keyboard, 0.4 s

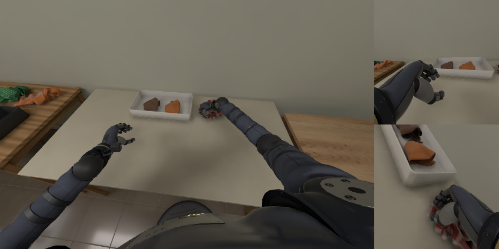R 114 650 592, -3 100 5, -52 -6 85, 24, tips 15 27 124, 21 67 126, 4 67 125, -12 67 122, -27 69 109. L -264 487 324, 36 77 52, 41 37 -83, 39, tips 15 -20 124, 21 -74 125, 4 -74 125, -12 -75 122, -28 -76 110. Base. Head -12 52. Camera 1470, 0 79 62, 100 0 0

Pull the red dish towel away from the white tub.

R> f5 L> x1
